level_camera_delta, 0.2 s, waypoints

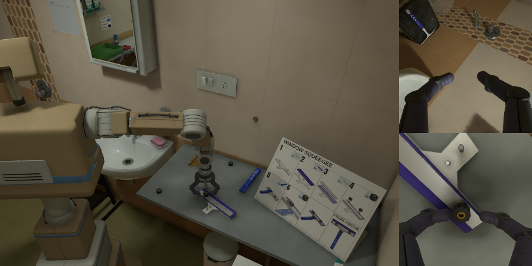R 18 1053 1007, 0 100 0, -100 0 -2, 38, tips 0 -28 130, 0 27 130. L -900 805 1311, -12 51 85, -47 -78 40, 35, tips 0 26 146, 0 -25 146. Base. Camera 1076, 0 57 82, 100 1 0

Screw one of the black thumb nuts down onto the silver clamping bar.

R500500499500447500501t500500500i500501500 L500500500500500500499t500500500i500500500 B500500500
